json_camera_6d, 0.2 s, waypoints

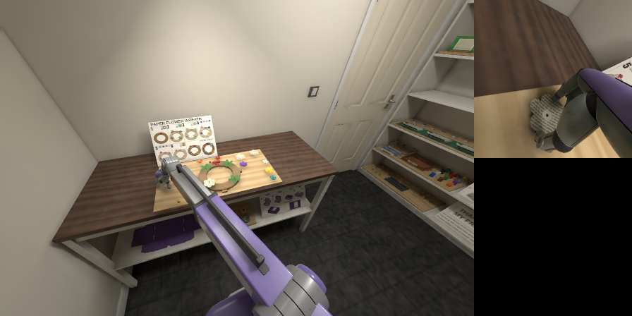R -425 155 930, 0 78 62, -85 -33 42, 31, tips 15 11 122, 15 79 123, 6 35 85, -8 31 77, -18 32 69. Base. Camera 735, 0 -78 -62
{"arm": {"position": [-0.425, 0.155, 0.930], "rotation": [-0.534, 0.524, -0.663, -0.845, -0.335, 0.417], "gripper": 0.031, "thumb": [0.015, 0.011, 0.122], "index": [0.015, 0.079, 0.123], "middle": [0.006, 0.035, 0.085], "ring": [-0.008, 0.031, 0.077], "little": [-0.018, 0.032, 0.069]}, "base": [0.000, 0.000, 0.000]}

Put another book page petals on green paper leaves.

{"arm": {"position": [-0.425, 0.155, 0.930], "rotation": [-0.534, 0.524, -0.663, -0.845, -0.335, 0.416], "gripper": 0.029, "thumb": [0.015, 0.012, 0.122], "index": [0.015, 0.077, 0.123], "middle": [0.006, 0.035, 0.085], "ring": [-0.008, 0.031, 0.075], "little": [-0.017, 0.031, 0.068]}, "base": [0.000, 0.000, 0.000]}
